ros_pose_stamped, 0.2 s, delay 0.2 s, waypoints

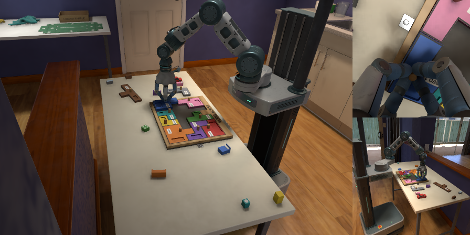R 470 -221 56, 0 0 -100, 46 89 0, 7, tips 0 -11 156, 14 0 156, 0 15 157, -12 0 157. Base. Camera 992 852 729, -40 -73 -56, -88 47 3
pose: {position: {x: 0.4696, y: -0.2206, z: 0.0561}, orientation: {x: -0.235, y: -0.972, z: 0.000, w: 0.000}}
gripper: {position: 0.0071}
thumb: {thumb_x: 0.0000, thumb_y: -0.0114, thumb_z: 0.1560}
index: {index_x: 0.0145, index_y: 0.0000, index_z: 0.1564}
middle: {middle_x: 0.0000, middle_y: 0.0148, middle_z: 0.1568}
ring: {ring_x: -0.0116, ring_y: 0.0000, ring_z: 0.1567}
base: {forward: 0.0000, left: 0.0000, turn_left: 0.000}

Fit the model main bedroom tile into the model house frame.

pose: {position: {x: 0.4701, y: -0.2209, z: 0.0410}, orientation: {x: -0.235, y: -0.972, z: 0.000, w: 0.000}}
gripper: {position: 0.0000}
thumb: {thumb_x: 0.0000, thumb_y: 0.0056, thumb_z: 0.1460}
index: {index_x: -0.0144, index_y: 0.0000, index_z: 0.1364}
middle: {middle_x: 0.0010, middle_y: -0.0152, middle_z: 0.1358}
ring: {ring_x: 0.0176, ring_y: 0.0000, ring_z: 0.1352}
base: {forward: 0.0002, left: 0.0000, turn_left: 0.000}
